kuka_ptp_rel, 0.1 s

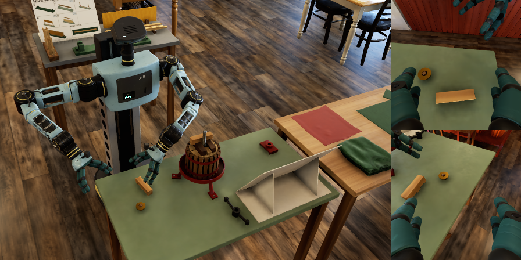R joints 90 104 -98 121 97 -34 75, 482 -379 867, 69 32 -65, 43 -90 0, 112, tips 19 -70 129, 19 70 129, -19 70 129, -19 -70 129. L joints 74 -1 -71 58 -83 59 -134, 528 -196 864, -2 -75 -66, -100 3 0, 112, tips 19 72 128, 19 -72 128, -19 -71 128, -19 71 128. Torso joints 567. Base. Camera 1607 -719 2046, -63 47 -62, 57 82 5

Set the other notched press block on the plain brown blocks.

L: PTP_REL {A1 -0.16, A2 0.00, A3 -0.05, A4 -0.07, A5 -0.02, A6 -0.11, A7 -0.16}
